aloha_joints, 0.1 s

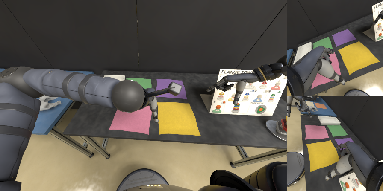R joints 79 96 -70 99 128 -76 -29, 398 -433 242, -20 28 -94, 80 59 0, 72, tips 15 -12 123, 16 106 124, 6 43 74, -10 40 66, -22 39 60. L joints 96 15 -83 129 60 -85 111, 369 -98 244, -7 -33 -94, -98 19 0, 72, tips 15 12 123, 15 -106 124, 6 -43 74, -10 -40 66, -22 -39 60. Torso joints 686. Base. Head -8 46. Camera 130 -12 578, 69 -10 -72, -14 -99 0
[1.682, 0.262, -1.450, 2.247, 1.042, -1.482, 1.939, 0.75, 0.015, 0.012, 0.123, 0.015, -0.106, 0.124, 0.006, -0.043, 0.074, -0.010, -0.040, 0.066, -0.022, -0.039, 0.060, 1.371, 1.683, -1.230, 1.723, 2.237, -1.323, -0.506, 0.75, 0.015, -0.012, 0.123, 0.016, 0.106, 0.124, 0.006, 0.043, 0.074, -0.010, 0.040, 0.066, -0.022, 0.039, 0.060, 0.686, 0.000, 0.000, 0.000, -0.141, 0.802]

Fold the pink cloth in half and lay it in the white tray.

[1.671, 0.296, -1.455, 2.257, 1.034, -1.466, 1.919, 0.73, 0.015, 0.010, 0.123, 0.015, -0.102, 0.125, 0.006, -0.043, 0.074, -0.010, -0.040, 0.066, -0.022, -0.039, 0.059, 1.365, 1.688, -1.229, 1.770, 2.211, -1.280, -0.452, 0.72, 0.015, -0.010, 0.123, 0.016, 0.101, 0.125, 0.006, 0.044, 0.073, -0.010, 0.040, 0.066, -0.021, 0.039, 0.059, 0.686, 0.000, 0.000, 0.000, -0.140, 0.802]
